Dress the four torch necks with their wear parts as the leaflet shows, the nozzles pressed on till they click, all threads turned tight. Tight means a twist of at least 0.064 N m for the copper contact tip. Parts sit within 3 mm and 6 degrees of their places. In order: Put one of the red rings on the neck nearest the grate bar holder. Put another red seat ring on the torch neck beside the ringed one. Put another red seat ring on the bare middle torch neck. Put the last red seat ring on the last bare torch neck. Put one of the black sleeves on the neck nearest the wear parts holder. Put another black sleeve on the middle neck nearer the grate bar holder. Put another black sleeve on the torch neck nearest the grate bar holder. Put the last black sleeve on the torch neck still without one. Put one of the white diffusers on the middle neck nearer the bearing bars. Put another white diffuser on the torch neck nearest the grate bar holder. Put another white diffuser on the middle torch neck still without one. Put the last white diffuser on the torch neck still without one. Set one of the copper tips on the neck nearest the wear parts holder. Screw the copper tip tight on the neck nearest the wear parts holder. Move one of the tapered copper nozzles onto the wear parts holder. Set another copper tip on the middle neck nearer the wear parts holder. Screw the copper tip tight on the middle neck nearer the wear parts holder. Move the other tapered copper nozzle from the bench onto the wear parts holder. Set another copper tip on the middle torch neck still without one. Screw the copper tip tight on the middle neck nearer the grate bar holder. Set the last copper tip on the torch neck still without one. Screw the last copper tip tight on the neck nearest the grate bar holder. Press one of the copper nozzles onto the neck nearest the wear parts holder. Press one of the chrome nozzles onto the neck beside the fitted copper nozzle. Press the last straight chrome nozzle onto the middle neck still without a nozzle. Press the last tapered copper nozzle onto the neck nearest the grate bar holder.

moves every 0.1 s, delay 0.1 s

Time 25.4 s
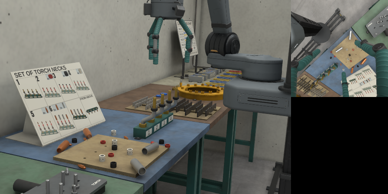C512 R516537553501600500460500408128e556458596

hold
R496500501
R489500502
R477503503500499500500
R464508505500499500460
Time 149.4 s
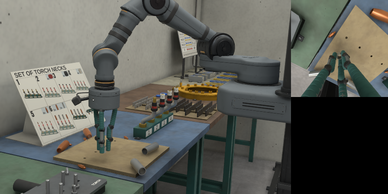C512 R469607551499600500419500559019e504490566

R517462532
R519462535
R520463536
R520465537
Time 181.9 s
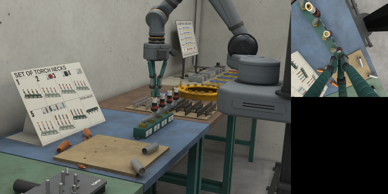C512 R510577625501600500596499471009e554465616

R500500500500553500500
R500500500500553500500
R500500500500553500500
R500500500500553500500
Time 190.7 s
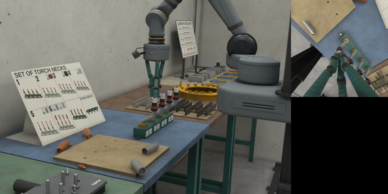C512 R510578625501600500411501545009e553465616

R500500500501553500500
R500500500501553500500
R500500500500552500500e501502501
R500500500500549500500
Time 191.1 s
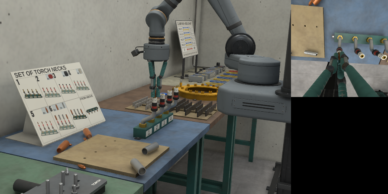C512 R510578625501600500471501596009e553464616

R500500500500530500500
R500500500500511499500
hold
hold
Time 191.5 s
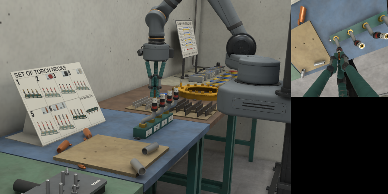C512 R510578625501600499508501600009e553465616

R500500500500500500510
R500500500500500500508
hold
hold
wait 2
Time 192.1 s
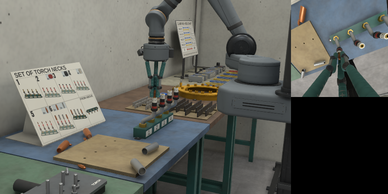C512 R510578625501600499508501600015e553465616

R500500500500496500500
R500500500500477500500
R500500500500458500500
R500500500500449500500
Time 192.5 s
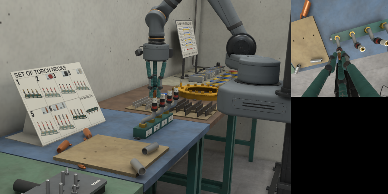C512 R510578625501600500484501599017e553465616

R500500500499447500500
R500500500499447500500
R500500500500447500500
R500500500500447500500
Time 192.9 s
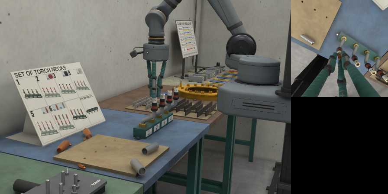C512 R510578625501600499418501557017e553465616

R500500500499447500500
R500500500499447500500
R500500501500448500500
R500500500500447500500
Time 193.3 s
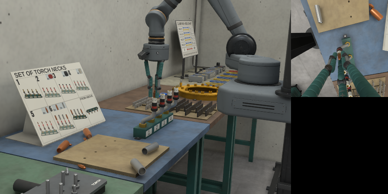C512 R510578625501600500402501480017e553465616

R500500500499447500500e503503502
R500500500499447500500
R501500500500447500500
R500500500500447500500
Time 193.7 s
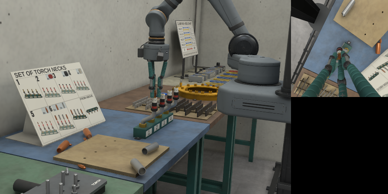C512 R510578625501600499446500416017e554465617

R499500499499447500500
R499500500499447500500
R500500500500447500500
R500500500500447500500
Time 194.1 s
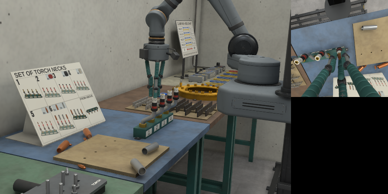C512 R510578625500600499524499403017e554465617

R500500500500447500500
R500500500500447500500
R500500500500447500500
R500500500500447500500
